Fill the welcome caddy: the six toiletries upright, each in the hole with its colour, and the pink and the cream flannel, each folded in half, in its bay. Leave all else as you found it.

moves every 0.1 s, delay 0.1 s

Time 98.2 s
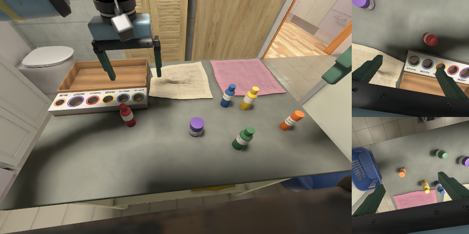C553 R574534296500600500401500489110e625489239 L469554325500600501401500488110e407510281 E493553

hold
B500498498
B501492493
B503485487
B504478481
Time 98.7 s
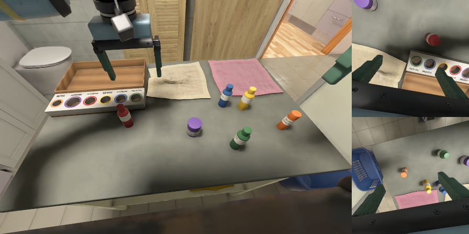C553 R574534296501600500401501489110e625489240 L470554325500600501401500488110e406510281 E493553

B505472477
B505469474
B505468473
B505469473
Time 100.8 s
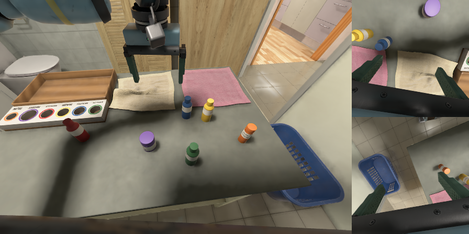C551 R585535279500600500400500509110e625490213 L488555327500600501400500508110e418511297 E504551

hold
hold
hold
hold
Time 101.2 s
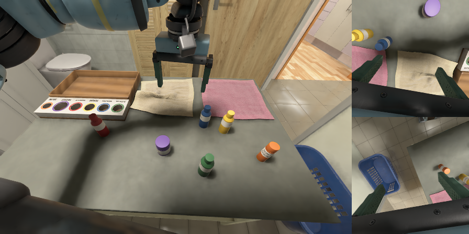C549 R590536267500600500402500521110e621490197 L500556327500600501402500520110e427512305 E511549

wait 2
R510501501 L495503490500499500460
R521503502 L490506478500497500460
R532505502 L486508468500495500460
R539505503 L483511461499494500471
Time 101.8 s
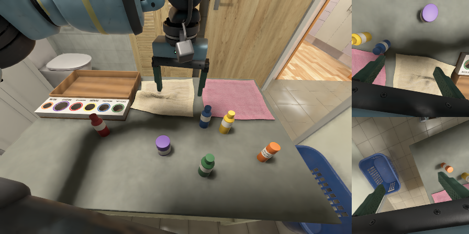C549 R595537268500600500402500521110e623493197 L498557323500600501402500518094e423512305 E511549

R543506504 L482514458499494500500e476500496
R545506504 L482518459499494500500e479501496
R545507504 L486522467499495500500e485505498
R544507504 L490526477499497500500e490510501
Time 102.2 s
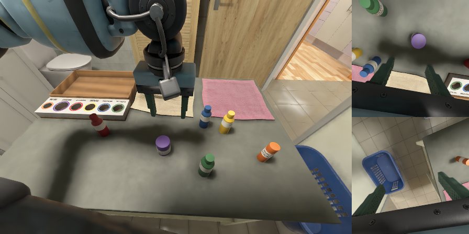C549 R613539269500600500402500521110e628501195 L490564305500600501400500509065e413513303 E511549

R542506504 L494524487e495510502
R537505504 L497518495e499508502
R528504502 L499511498e501504501
R519502501 Le501500500
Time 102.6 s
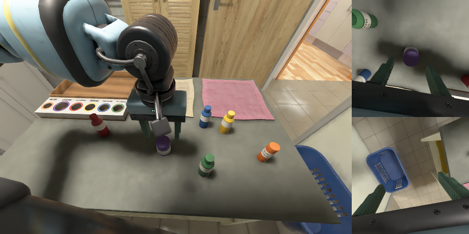C549 R631542270500600499402500521110e630506196 L487574298500600500400500506065e410517304 E511549

R509501501
R502500501
hold
hold
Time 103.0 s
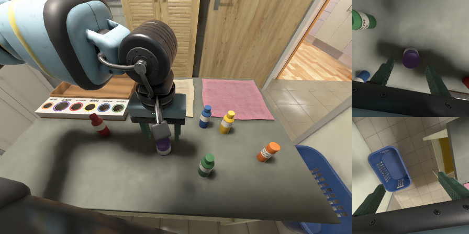C549 R636543271500600499402500521110e631506196 L487575298500600500400500506065e410517304 E511549

L499510501500499501500
L497520502500499501485
L498522501
R500500500 L499517500
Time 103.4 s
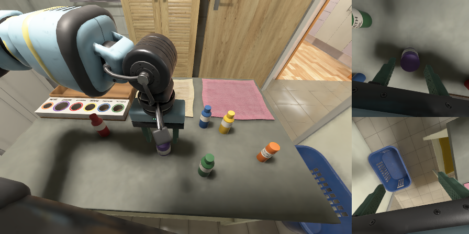C549 R636543271500600499402500521110e631506196 L486580299499600500400499505053e410519305 E511549

L500510500
hold
hold
L500500500500500500482
hold
